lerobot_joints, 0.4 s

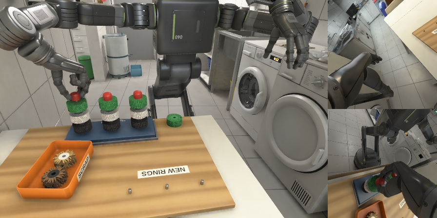R joints 106 60 -107 58 127 -110 -128, 438 -463 172, 0 0 -100, -62 78 0, 20, tips 15 29 124, 24 65 125, 6 64 126, -10 43 56, -22 42 51. L joints 83 46 -55 119 60 -101 60, 481 183 259, 0 0 -100, -100 0 0, 96, tips 15 12 123, 21 -106 124, 4 -106 125, -13 -107 122, -28 -104 102. Torso joints 241. Base. Camera 1007 -305 421, -85 18 -49, 20 98 1
{"right_j1.pos": 105.6, "right_j2.pos": 60.3, "right_j3.pos": -107.0, "right_j4.pos": 58.1, "right_j5.pos": 127.2, "right_j6.pos": -110.2, "right_j7.pos": -127.7, "right_grip.pos": 21, "right_thumb_x.pos": 15.0, "right_thumb_y.pos": 29.4, "right_thumb_z.pos": 123.9, "right_index_x.pos": 23.6, "right_index_y.pos": 65.2, "right_index_z.pos": 124.9, "right_middle_x.pos": 6.4, "right_middle_y.pos": 63.9, "right_middle_z.pos": 125.5, "right_ring_x.pos": -10.1, "right_ring_y.pos": 43.3, "right_ring_z.pos": 55.9, "right_little_x.pos": -21.9, "right_little_y.pos": 41.6, "right_little_z.pos": 51.4, "left_j1.pos": 82.8, "left_j2.pos": 46.3, "left_j3.pos": -55.4, "left_j4.pos": 119.1, "left_j5.pos": 59.7, "left_j6.pos": -100.6, "left_j7.pos": 59.7, "left_grip.pos": 100, "left_thumb_x.pos": 15.1, "left_thumb_y.pos": 12.0, "left_thumb_z.pos": 123.1, "left_index_x.pos": 21.1, "left_index_y.pos": -105.7, "left_index_z.pos": 124.2, "left_middle_x.pos": 4.0, "left_middle_y.pos": -106.2, "left_middle_z.pos": 125.3, "left_ring_x.pos": -12.5, "left_ring_y.pos": -106.9, "left_ring_z.pos": 121.5, "left_little_x.pos": -28.1, "left_little_y.pos": -104.4, "left_little_z.pos": 102.2, "t1.pos": 241.3, "forward.pos": 0.0, "left.pos": 0.0, "turn_left.pos": 0.0}

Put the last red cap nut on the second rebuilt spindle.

{"right_j1.pos": 105.2, "right_j2.pos": 63.5, "right_j3.pos": -105.7, "right_j4.pos": 60.3, "right_j5.pos": 129.6, "right_j6.pos": -105.2, "right_j7.pos": -117.9, "right_grip.pos": 5, "right_thumb_x.pos": 15.6, "right_thumb_y.pos": 42.5, "right_thumb_z.pos": 120.0, "right_index_x.pos": 22.5, "right_index_y.pos": 58.2, "right_index_z.pos": 123.2, "right_middle_x.pos": 5.8, "right_middle_y.pos": 57.0, "right_middle_z.pos": 122.4, "right_ring_x.pos": -10.4, "right_ring_y.pos": 42.8, "right_ring_z.pos": 56.0, "right_little_x.pos": -21.3, "right_little_y.pos": 41.1, "right_little_z.pos": 51.8, "left_j1.pos": 82.9, "left_j2.pos": 46.3, "left_j3.pos": -55.5, "left_j4.pos": 119.1, "left_j5.pos": 59.7, "left_j6.pos": -100.7, "left_j7.pos": 59.7, "left_grip.pos": 100, "left_thumb_x.pos": 15.0, "left_thumb_y.pos": 12.0, "left_thumb_z.pos": 123.1, "left_index_x.pos": 21.1, "left_index_y.pos": -105.6, "left_index_z.pos": 124.2, "left_middle_x.pos": 3.9, "left_middle_y.pos": -106.2, "left_middle_z.pos": 125.3, "left_ring_x.pos": -12.6, "left_ring_y.pos": -106.9, "left_ring_z.pos": 121.5, "left_little_x.pos": -28.1, "left_little_y.pos": -104.4, "left_little_z.pos": 102.2, "t1.pos": 241.3, "forward.pos": 0.1, "left.pos": 0.0, "turn_left.pos": 0.0}
